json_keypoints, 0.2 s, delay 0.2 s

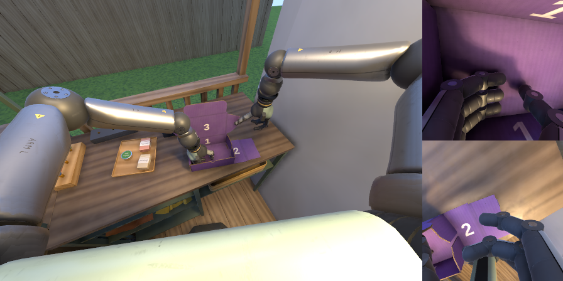R 570 -290 147, 7 -6 -100, -24 -97 4, 57, tips 0 -98 131, 23 -7 135, 0 -23 106, -23 -7 135. L 488 -13 9, 9 -21 -97, 7 -97 22, 22, tips 0 47 146, 23 7 135, 0 7 134, -23 7 136. Base. Head -7 53. Camera 125 -10 658, 60 -7 -80, -12 -99 0
{"right": {"points": [561.4, -282.2, 266.9, 579.5, -252.1, 145.9, 561.1, -327.0, 149.1], "thumb": [0.0, -97.7, 131.3], "index": [23.0, -7.1, 134.9], "middle": [0.0, -22.7, 105.9], "ring": [-23.0, -6.9, 134.9]}, "left": {"points": [477.1, 12.9, 125.6, 489.3, -33.4, 13.5, 486.2, 7.5, 4.2], "thumb": [0.0, 46.7, 146.5], "index": [23.0, 6.8, 134.7], "middle": [0.0, 7.0, 134.2], "ring": [-23.0, 6.5, 136.0]}, "base": [0.0, 0.0, 0.000], "head": [-0.125, 0.925]}

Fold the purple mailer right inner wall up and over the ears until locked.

{"right": {"points": [594.9, -278.7, 264.5, 612.9, -250.5, 143.5, 595.3, -321.8, 146.6], "thumb": [0.0, -94.6, 133.4], "index": [23.0, -7.0, 135.4], "middle": [0.0, -21.6, 97.7], "ring": [-23.0, -6.9, 135.5]}, "left": {"points": [477.3, 10.3, 114.8, 488.8, -23.3, -0.6, 486.6, 3.2, -5.4], "thumb": [0.0, 39.4, 147.4], "index": [23.0, 7.0, 134.5], "middle": [0.0, 7.6, 133.6], "ring": [-23.0, 4.1, 138.2]}, "head": [-0.127, 0.927]}
